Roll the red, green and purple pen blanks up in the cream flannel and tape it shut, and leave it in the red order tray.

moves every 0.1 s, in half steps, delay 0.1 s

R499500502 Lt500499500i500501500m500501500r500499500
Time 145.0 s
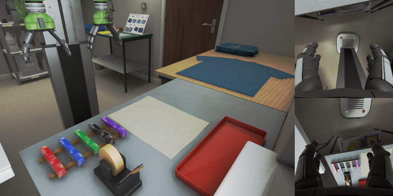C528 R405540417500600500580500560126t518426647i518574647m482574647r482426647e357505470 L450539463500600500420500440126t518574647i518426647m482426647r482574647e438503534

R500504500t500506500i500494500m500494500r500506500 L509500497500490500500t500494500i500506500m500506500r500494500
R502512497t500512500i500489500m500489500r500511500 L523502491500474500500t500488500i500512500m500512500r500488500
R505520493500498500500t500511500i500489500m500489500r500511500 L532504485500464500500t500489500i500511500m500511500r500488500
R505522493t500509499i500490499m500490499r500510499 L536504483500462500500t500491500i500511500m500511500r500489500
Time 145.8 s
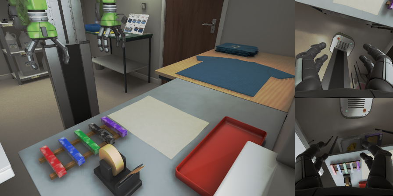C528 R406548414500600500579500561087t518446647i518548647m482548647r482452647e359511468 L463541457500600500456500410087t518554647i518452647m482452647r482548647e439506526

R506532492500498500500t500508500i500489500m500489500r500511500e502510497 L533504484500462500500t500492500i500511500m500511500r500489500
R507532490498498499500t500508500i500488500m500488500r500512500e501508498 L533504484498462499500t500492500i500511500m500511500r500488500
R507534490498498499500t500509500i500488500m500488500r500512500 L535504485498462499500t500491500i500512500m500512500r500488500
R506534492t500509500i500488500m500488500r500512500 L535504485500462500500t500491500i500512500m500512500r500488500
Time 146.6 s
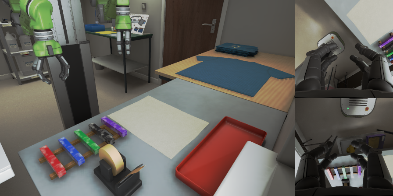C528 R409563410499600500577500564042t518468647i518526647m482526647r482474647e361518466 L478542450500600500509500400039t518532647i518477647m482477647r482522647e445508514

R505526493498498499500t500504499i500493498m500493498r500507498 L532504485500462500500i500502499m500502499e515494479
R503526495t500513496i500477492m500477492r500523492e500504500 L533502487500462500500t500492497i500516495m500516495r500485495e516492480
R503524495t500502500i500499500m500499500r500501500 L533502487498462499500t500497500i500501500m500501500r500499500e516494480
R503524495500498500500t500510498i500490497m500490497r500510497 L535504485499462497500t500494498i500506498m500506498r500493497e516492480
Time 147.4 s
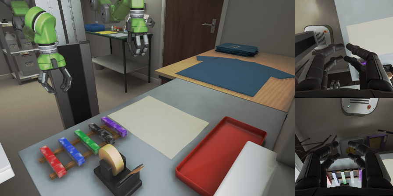C528 R412573407500600500576500565026t518478647i518521647m482521647r482479647e362521465 L492545444499600500559501419016t518517646i518486645m482485645r482515645e453506505

Rt500499500i500502500m500502500r500498500 Le498492503
hold
hold
R499500502
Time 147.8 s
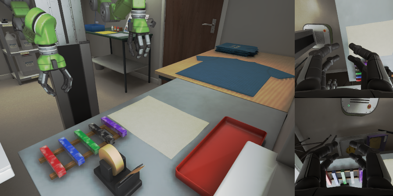C528 R411573407500600500576500565029t518477647i518522647m482522647r482478647e362521465 L492544444500600500560500420023t518520647i518481646m482481646r482519646e452505505

hold
B503500501
B511502505
B522503510
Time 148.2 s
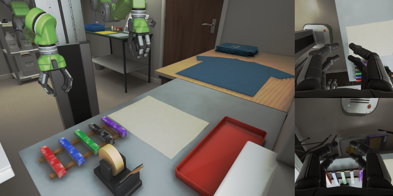C528 R414572406500600500575500566029t518477647i518522647m482522647r482478647e364522463 L494544443500600500560500420023t518520647i518481646m482481646r482519646e454505504

B533505515
B542506519
B549508522
B553508524
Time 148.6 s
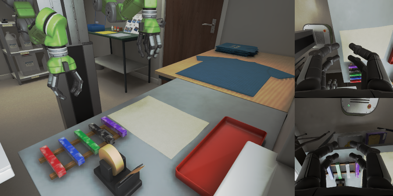C528 R434573394500600500571500570029t518477647i518522647m482522647r482478647e378522450 L512544436500600500565500424023t518520647i518481646m482481646r482519646e466505496

B554509524
B552508524
B549508522
B543506519
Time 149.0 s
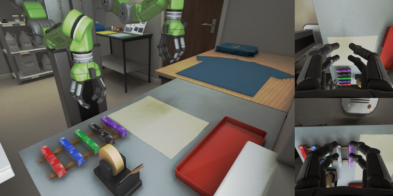C528 R459573382500600500566500575029t518477647i518522647m482522647r482478647e399521434 L534545429500600500570501428023t518520647i518481646m482481646r482519646e483505486

B535505516
B525504512
B514502507
hold
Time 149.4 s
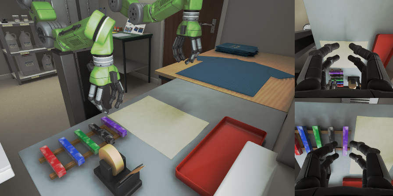C528 R470573377499600500564500577029t518477647i518522647m482522647r482478647e410521427 L543545427499600500572501431023t518520647i518481646m482481646r482519646e492505482

hold
hold
hold
hold
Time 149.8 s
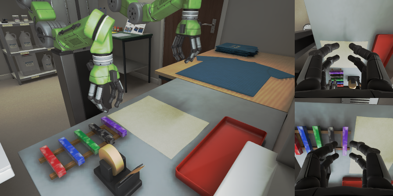C528 R468572378500600500564500577029t518477647i518522647m482522647r482478647e410522426 L541544427500600500572500431023t518520647i518481646m482481646r482519646e492505482

hold
hold
hold
hold
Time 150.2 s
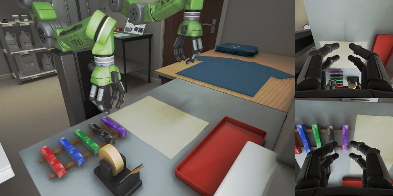C528 R469573377500600500564500577029t518477647i518522647m482522647r482478647e410522426 L542545427499600500572501431023t518520647i518481646m482481646r482519646e493505481

hold
R506540500500506500500
R513580498500510500500
R511586500500508500500
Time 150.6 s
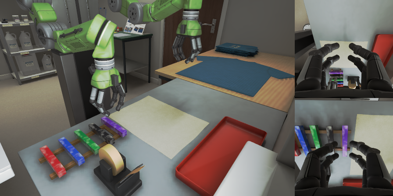C528 R470581377499600500567500574029t518477647i518522647m482522647r482478647e411525426 L542544427500600500572500431023t518520647i518481646m482481646r482519646e493505481

R506570500499504499500
R501550501
R497532503
R497514503
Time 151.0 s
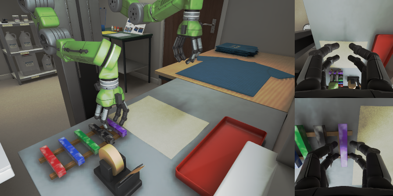C528 R471593377499600500568500573029t518477647i518522647m482522647r482478647e411528426 L542544427500600500572500431023t518520647i518481646m482481646r482519646e493505481

hold
hold
hold
Rt500505500i500495500m500495500r500505500
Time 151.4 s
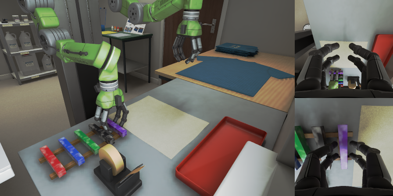C528 R471593377500600500568500573029t518478647i518522647m482522647r482478647e411528426 L542545427500600500572500431023t518520647i518481646m482481646r482519646e493505481

hold
Rt500505500i500495500m500495500r500505500
Rt500505500i500495500m500495500r500505500
Rt500507498i500490497m500490497r500510497
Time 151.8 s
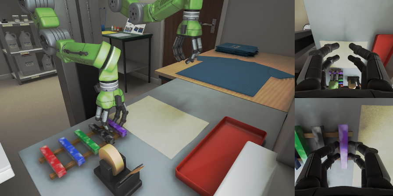C528 R471593377500600500568500573018t518483647i518517647m482517647r482483647e411528426 L542544427500600500572500431023t518520647i518481646m482481646r482519646e493505481

Rt500516493i500476489m500476489r500524489
Rt500524487i500465480m500466480r500534480
Rt500521490i500470484m500470484r500530484
Rt500519491i500472485m500472486r500528486
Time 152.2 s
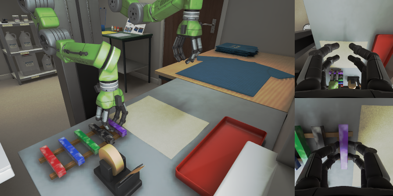C528 R471593377500600500568500573014t518486646i518515646m482515646r482485646e411528426 L542545427500600500572500431023t518520647i518481646m482481646r482519646e493505481

hold
R499488501r500527486
R499470501
R507458504500494500500
R520458511500480500500
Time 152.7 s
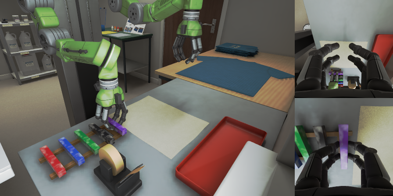C528 R471589377500600500568500573014t518485646i518515646m482515646r482485646e411527426 L542544427500600500572500431023t518520647i518481646m482481646r482519646e493505481

R534470516500466500500
R540486519500456500500
R544494520501450499500
R547498520503448500500
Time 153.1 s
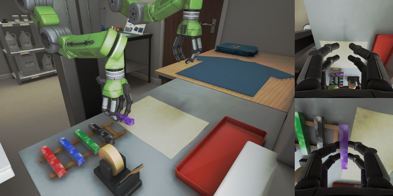C528 R480584381500600500542500591014t518486646i518515646m482515646r482485646e415525423 L542545427500600500572500431023t518520647i518481646m482481646r482519646e493505481

R548500522500448500500
R548502522500448500500
R547502523501448499500
R548500522501448499500
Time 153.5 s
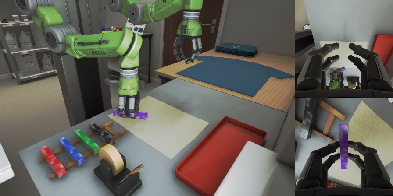C528 R490585385500600501504500600014t518486646i518515646m482515646r482485646e422524421 L542544427500600500572500431023t518520647i518481646m482481646r482519646e493505481

R548500522499448499500
R548500522499448499500
R550500523501448499500
R550500523501448499500
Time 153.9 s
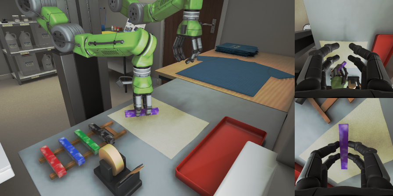C528 R501585390499600500466499594014t518486646i518515646m482515646r482485646e430522419 L542544427500600500572500431023t518520647i518481646m482481646r482519646e493505481

R546502522501448499500
R540504519499448499500
R534514516499456499500
R530530515501470499500
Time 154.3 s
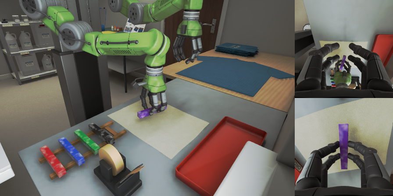C528 R510586394499600500437500577014t518486646i518515646m482515646r482485646e438521418 L542545427500600500572500431023t518520647i518481646m482481646r482519646e493505481

R521540510501484499500
R509542506
R499532501
hold
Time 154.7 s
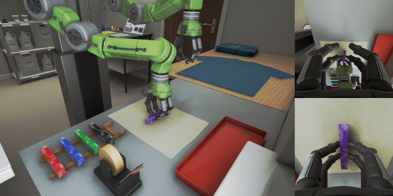C528 R514595396499600501429499570014t518486646i518515646m482515646r482485646e441522418 L542545427500600500572500431023t518520647i518481646m482481646r482519646e493505481

R497500500
hold
hold
hold
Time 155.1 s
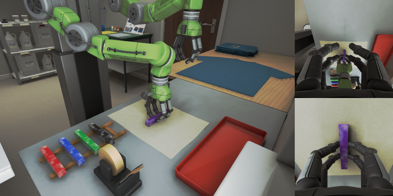C528 R514596395500600501429499570014t518486646i518515646m482515646r482485646e441522418 L542544427500600500572500431023t518520647i518481646m482481646r482519646e493505481

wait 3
R497496500t500510496i500485494m500485494r500515494
Rt500499500i500499500m500499500r500501500
R499496501i500501500m500501500r500499500
Rt500499500i500501500m500501500r500499500
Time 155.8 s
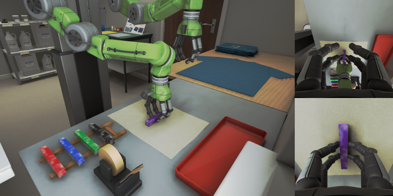C528 R513596395500600501429499570017t518484646i518516646m482516646r482484646e441522418 L542544427500600500572500431023t518520647i518481646m482481646r482519646e493505481

Rt500499500i500502500m500501500r500499500
R497494500t500498500i500502500m500502500r500498500
R497472500t500495500i500505500m500505500r500495500
R493450499500502500500
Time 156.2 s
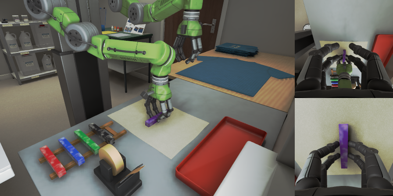C528 R513593395500600501429499570023t518481646i518520647m482519647r482481646e440521418 L542545427500600500572500431023t518520647i518481646m482481646r482519646e493505481

R476440488500514500500
R453446474500530500500t500498500r500498500
R434458461500546500500m500501500e456494499 Le501502499
R424470455499554501500
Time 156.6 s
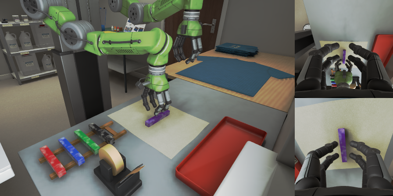C528 R507583392501600500440500580029t518477646i518523647m482522647r482478646e433520418 L542545427499600500572500431023t518520647i518481646m482481646r482519646e493505481

R420476450500558503500
R417478450501558501500
R419476449499558501500
R419476452499558501500
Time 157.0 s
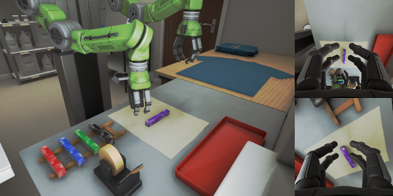C528 R490578381501600501478500598030t518477646i518523647m482523647r482477646e422521420 L542545427500600500572500431023t518520647i518481646m482481646r482519646e493505481

R419476452500558503500
R419478452500558503500
R419478452499558501500
R419476452499560501500
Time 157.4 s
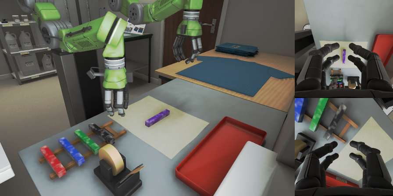C528 R471572370501600500525500597030t518477646i518523647m482523647r482477646e415521422 L542544427500600500572500431023t518520647i518481646m482481646r482519646e493505481

R419476452500560503500
R421478452500556503500
R430480457499550501500
R443484467499540501500
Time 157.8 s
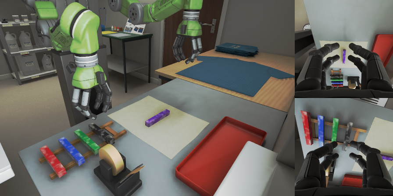C528 R455567360501600500562500579030t518477646i518523647m482523647r482477646e412520422 L542544427500600500572500431023t518520647i518481646m482481646r482519646e493505481

R466490481500524503500
hold
hold
hold
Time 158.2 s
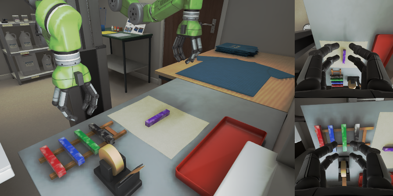C528 R451566357500600500570500572030t518477646i518523647m482523647r482477646e412519421 L542544427500600500572500431023t518520647i518481646m482481646r482519646e493505481

hold
R499500501 L499500501
R499510501e500506500 L499508501e501510499
R499526501e499516501 L499524501e500522500
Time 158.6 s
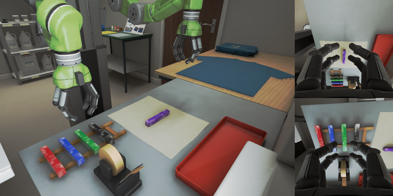C528 R451566357499600500570500572030t518477646i518523647m482523647r482477646e412520421 L542545427500600500572500431023t518520647i518481646m482481646r482519646e493506481

R499532501e499524501 L499532501e500528500
R499528501e500526500 L500528503e500528500
R499524501e500526500 L499524501e501526499
R500524503e500526500 L499524501e501526499
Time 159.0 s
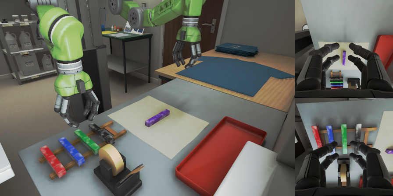C528 R451574357499600500569500572030t518477646i518523647m482523647r482477646e412525422 L542552427500600500572500431023t518520647i518481646m482481646r482519646e493512481

R499522501e499526499 L499524501e501526499
R499524501e500528497 L500524503e501526499
R499526501e500528497 L499526501e501526499
R499522501e500526497 L499522501e500524497
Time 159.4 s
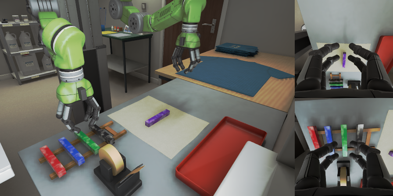C528 R451578357499600500569500572030t518477646i518523647m482523647r482477646e412531422 L542557427500600500572500431023t518520647i518481646m482481646r482519646e493518481

Re500518497 Le500514497
hold
hold
hold
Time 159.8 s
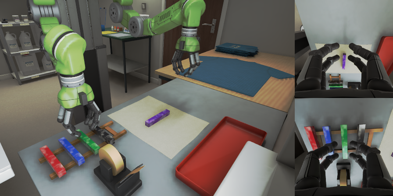C528 R451580357499600500570500572030t518477646i518523647m482523647r482477646e412533421 L542559427500600500572500431023t518520647i518481646m482481646r482519646e493519481

hold
R504526501500498497500t500501500
R508550500500496497500
R506552500
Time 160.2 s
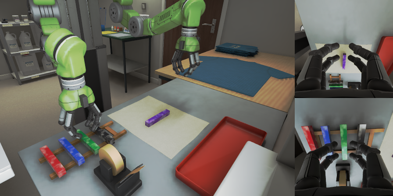C528 R452586357500600500568500573029t518478646i518523647m482523647r482477646e412536421 L542559427500600500572500431023t518520647i518481646m482481646r482519646e493519481

R503540500
R499528501
R497518503
R497510503
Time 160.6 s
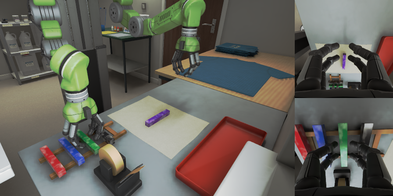C528 R452593357501600500568499573029t518478646i518523647m482523647r482477646e412538422 L542559427500600500572500431023t518520647i518481646m482481646r482519646e493519481

hold
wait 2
Rt500504500i500495500m500495500r500505500
hold
Rt500504500i500495500m500495500r500505500
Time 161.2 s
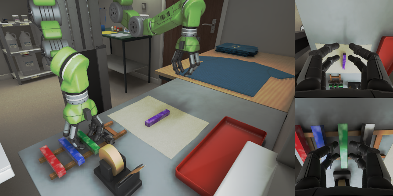C528 R452593357501600500568500573022t518481646i518519647m482519647r482481647e412538422 L542559427500600500572500431023t518520647i518481646m482481646r482519646e493519481

Rt500504500i500495500m500495500r500505500
Rt500504500i500496500m500495500r500505500
Rt500506498i500489496m500489496r500510496
Rt500516493i500475488m500475488r500524488
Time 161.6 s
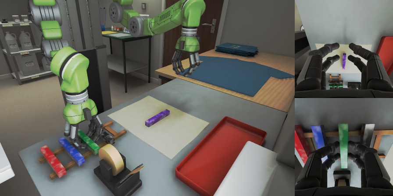C528 R452593357501600500568500573016t518484646i518516646m482516647r482484646e412538422 L542559427500600500572500431023t518520647i518481646m482481646r482519646e493519481

Rt500523488i500466481m500466481r500533481
Rt500521489i500469483m500469483r500530483
Rt500520490i500470484m500470484r500530484
R500488503i500470483m500470483
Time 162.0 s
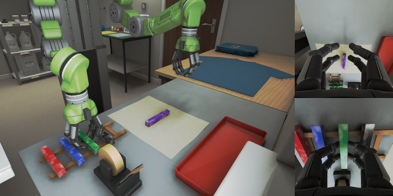C528 R452593357501600500568500573014t518485646i518515646m482515646r482485645e412538422 L542559427500600500572500431023t518520647i518481646m482481646r482519646e493519481

R500468503t500521489i500468482m500468482r500531483
R511456505500494500500
R531456514500480500500
R554468525500466500500
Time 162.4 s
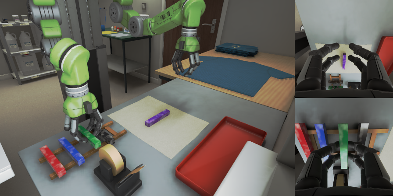C528 R457585359501600500561500579014t518485645i518515646m482515646r482485645e413536421 L542559427500600500572500431023t518520647i518481646m482481646r482519646e493519481

R570486531500456500500
R578498534500450500500t500522489i500467481m500468481r500532482
R583500535500448500500
R583500535500448500500
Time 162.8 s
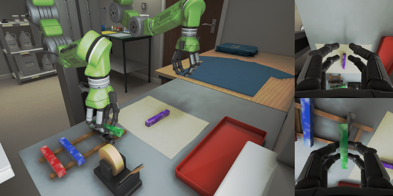C528 R472584365500600500533500594014t518485645i518515646m482515646r482485645e418534418 L542559427500600500572500431023t518520647i518481646m482481646r482519646e493519481

R581500537501446499500
R581500537501446499500
R581500537500448497500
R581500534500448497500
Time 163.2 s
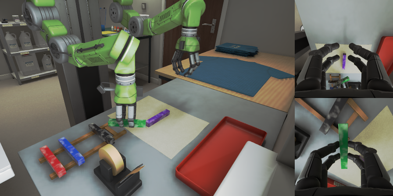C528 R492585373500600500489500599013t518485645i518515646m482515646r482485645e427533415 L542559427500600500572500431023t518520647i518481646m482481646r482519646e493519481

R581502534501448499500
R583500535499448499500
R581500537499448499500
R578500534500448497500
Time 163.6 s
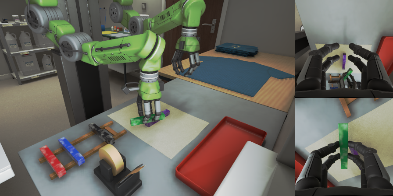C528 R510585381499600500452500588013t518485645i518515646m482515646r482485645e439530413 L542559427500600500572500431023t518520647i518481646m482481646r482519646e493519481

R577502533501448499500
R566514527501456499500
R548532522500470497500
R529544514500484497500
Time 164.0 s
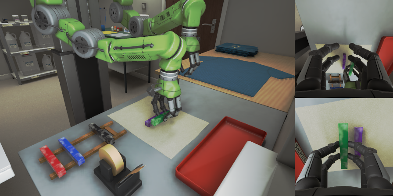C528 R522589386499600500430499572013t518485645i518515646m482515646r482485645e450527413 L542559427500600500572500431023t518520647i518481646m482481646r482519646e493519481

R511542505
R500532500500498497500
R496514499
hold
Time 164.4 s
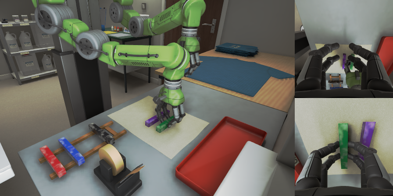C528 R524596386500600500428500569013t518485645i518515646m482515646r482485645e451528413 L542559427500600500572500431023t518520647i518481646m482481646r482519646e493519481

hold
hold
Rt500511495i500482492m500483493r500517493
R497496500t500499500i500499500m500499500r500501500
Ri500501500m500501500r500499500
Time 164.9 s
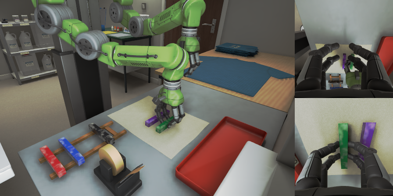C528 R524596386500600500428500569014t518485646i518515646m482515646r482485646e451528413 L542559427500600500572500431023t518520647i518481646m482481646r482519646e493519481

Rt500499500i500501500m500501500r500499500
Rt500499500i500502500m500501500r500499500
R499494501t500498500i500502500m500502500r500498500
R497472500t500495500i500505500m500505500r500495500
